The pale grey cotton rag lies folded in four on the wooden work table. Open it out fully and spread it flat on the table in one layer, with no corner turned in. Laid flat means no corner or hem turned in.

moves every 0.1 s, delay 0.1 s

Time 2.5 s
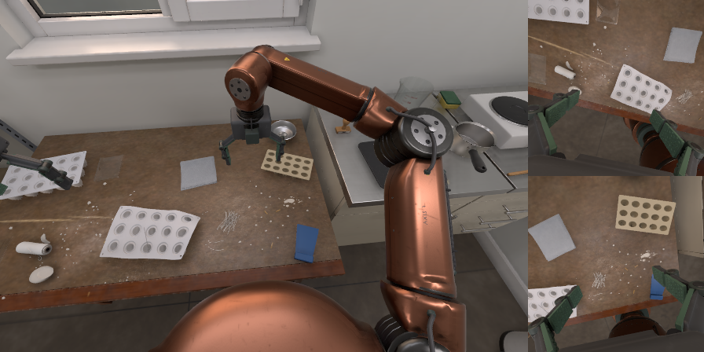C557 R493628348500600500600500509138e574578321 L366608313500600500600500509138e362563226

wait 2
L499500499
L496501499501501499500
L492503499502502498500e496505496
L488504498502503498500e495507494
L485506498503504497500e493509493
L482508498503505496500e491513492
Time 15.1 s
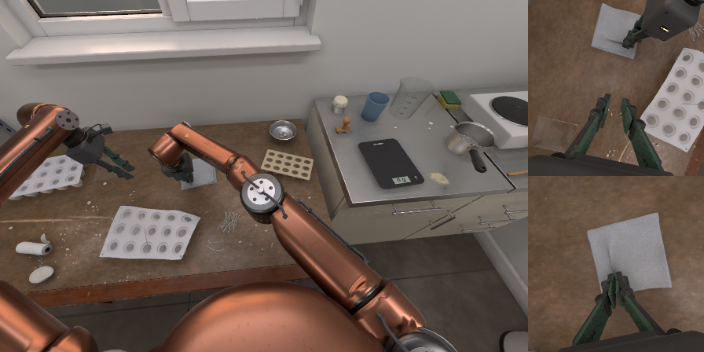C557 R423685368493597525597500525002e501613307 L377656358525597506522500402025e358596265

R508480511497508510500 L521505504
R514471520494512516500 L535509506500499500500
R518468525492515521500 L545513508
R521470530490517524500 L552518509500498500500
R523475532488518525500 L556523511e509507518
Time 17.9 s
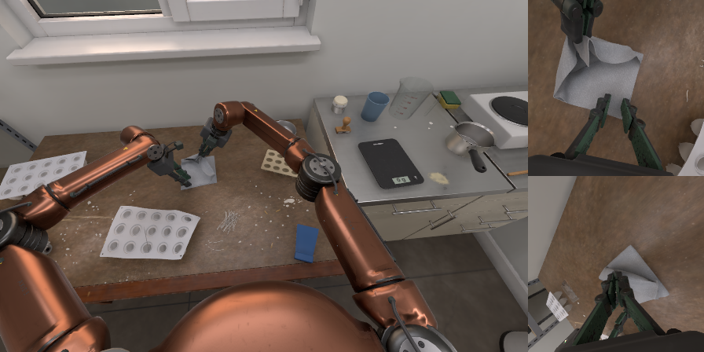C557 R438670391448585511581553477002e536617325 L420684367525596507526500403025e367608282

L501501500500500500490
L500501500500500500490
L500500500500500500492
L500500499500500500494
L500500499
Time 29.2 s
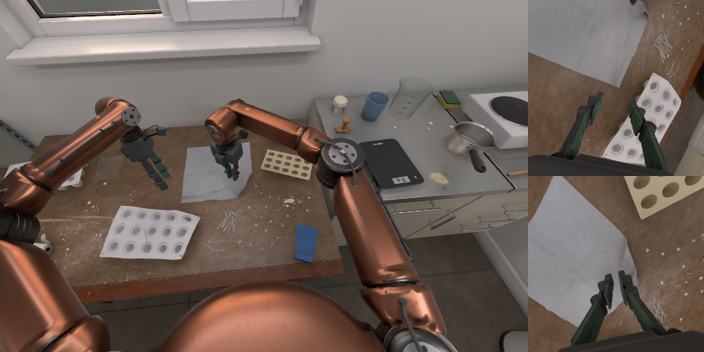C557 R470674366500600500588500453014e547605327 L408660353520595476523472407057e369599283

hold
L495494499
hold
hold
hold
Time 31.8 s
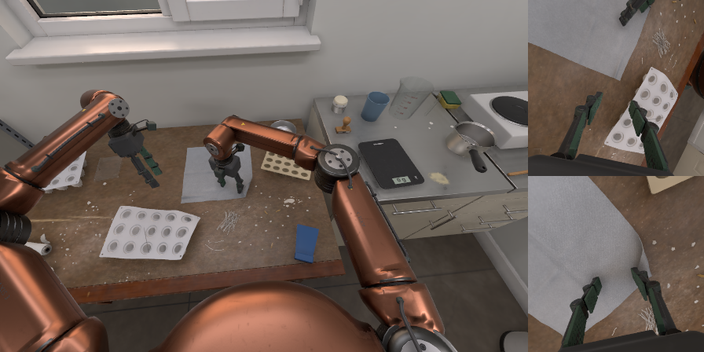C557 R467685360501600500591499460067e547611327 L404655352520595476523472407059e368596282

R523495490
R527496488
R528500488
R527501488
R524496489
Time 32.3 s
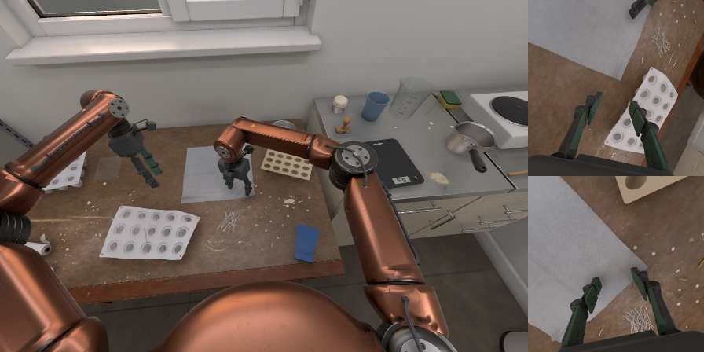C557 R477684356501600500591499459067e557609328 L404655352520595476523472407060e368596282

R522486490
R520467491
R519450492
R516440493
R513440494
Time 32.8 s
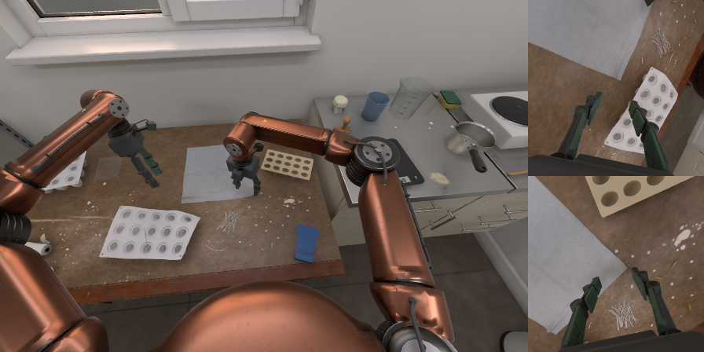C557 R485674352501600500591499459067e567605327 L404655352520595476523472407060e368596282

R508456496
R505475498
R502490498
hold
hold
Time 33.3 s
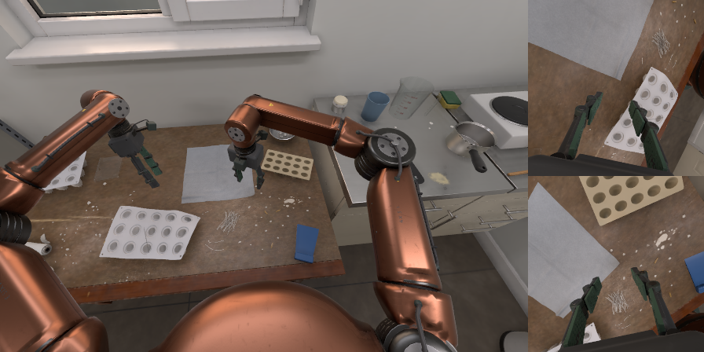C557 R488661351501600500591499459067e570597326 L404655352520595476523472407060e368596282

R500499500
R499501501500500500460
R495509504500500500460
R490520508500500500460
R485532512500500501460
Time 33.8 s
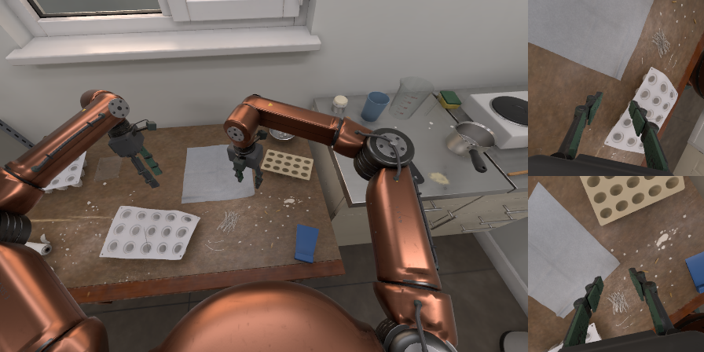C557 R487662352501600500591499459054e570597327 L404655352520595476523472407060e368596282

R482541514501500501464e481519503
R484545512
R488545509
R494538504
R500530501
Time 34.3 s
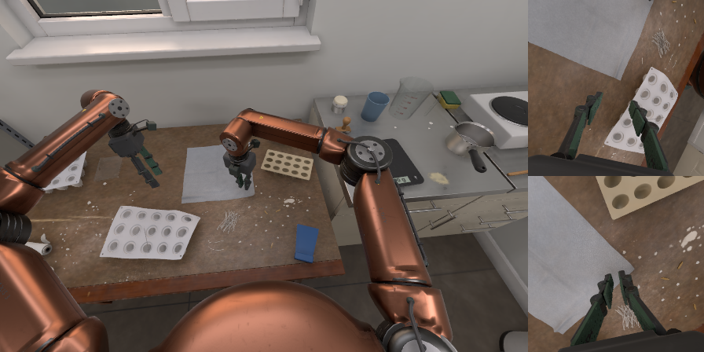C557 R481678356501600500591499459014e563605328 L404655353520595476523472407060e368596282

R505519497
R511512494
R517507490
R522503487
R525501485
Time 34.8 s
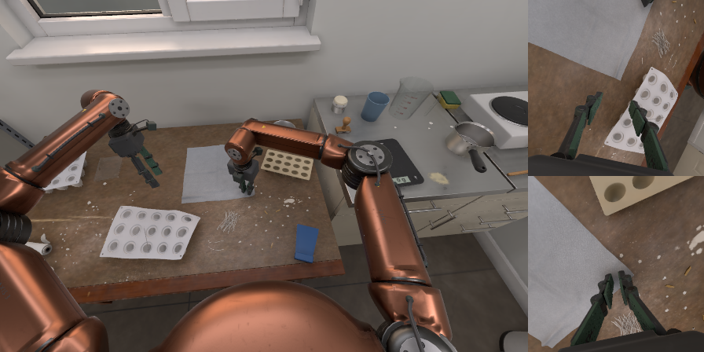C557 R484685355500600501591500459014e565609328 L404655353520595476523472407060e368596282

R527499485
R525495486
R523488487
R521473487
R522458487
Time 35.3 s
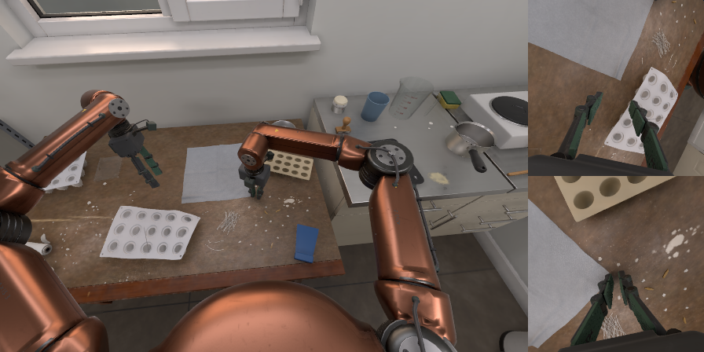C557 R494683349500600501591500459014e576607327 L404655353520595476523472407060e368596282

R523446487
R523445487
R517459490
R510477494
hold
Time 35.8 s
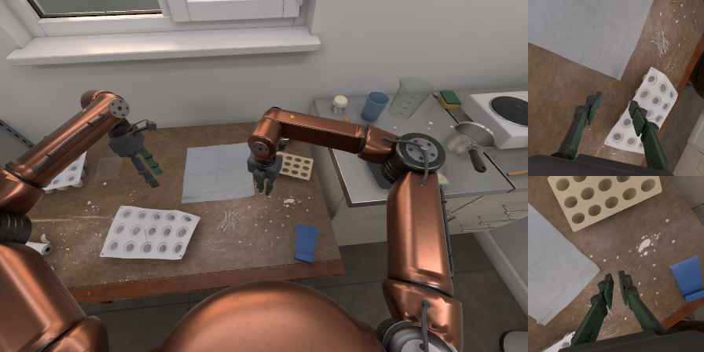C557 R502665345500600501591501459014e586598324 L404655353520595476523472407060e368596282

hold
hold
hold
R508490496500500500516
R517482492500500500532
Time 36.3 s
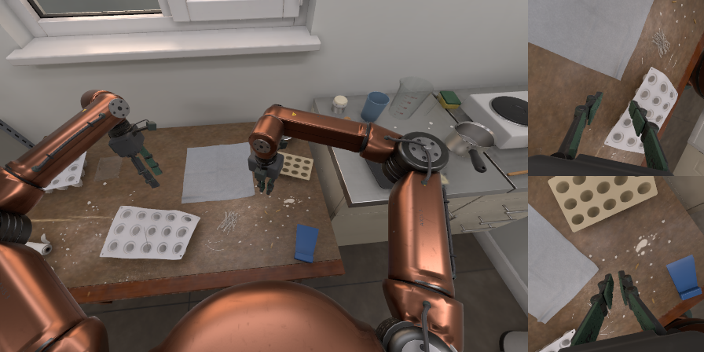C557 R502664344500600500591500459014e587597323 L404655353520595476523472407060e368596282

R523474489
R524474488500500500540
R520478491499500500535
R514484494
R509490496
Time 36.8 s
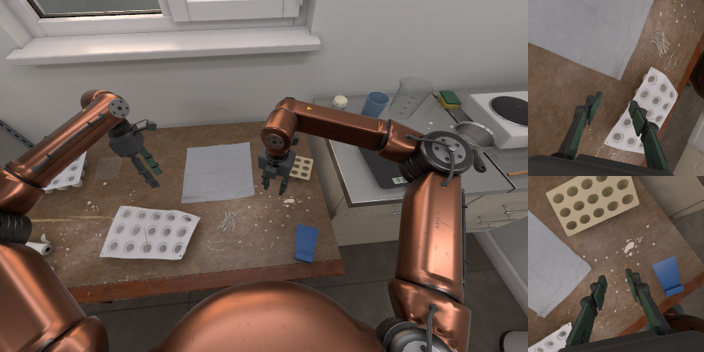C557 R510655341500600501591500459047e594593320 L404655353520595476523472407060e368596282

hold
hold
hold
hold
hold
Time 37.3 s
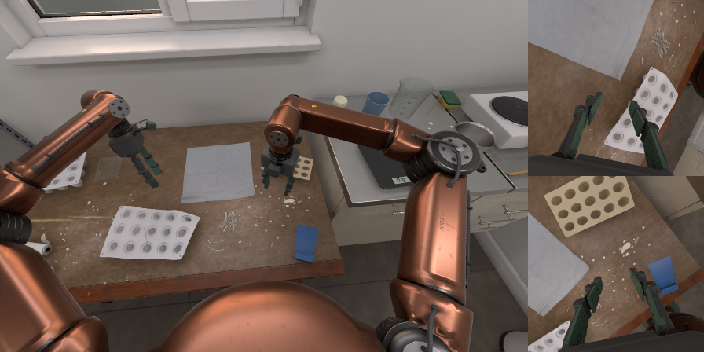C557 R512653340500600500591500459060e596592319 L404655353520595476523472407060e368596282

hold
hold
hold
hold
hold
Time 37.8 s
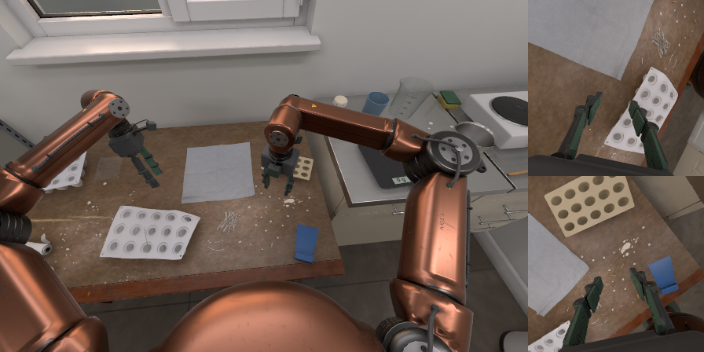C557 R512653340500600500591500459060e596592319 L404655353520595476523472407060e368596282

done
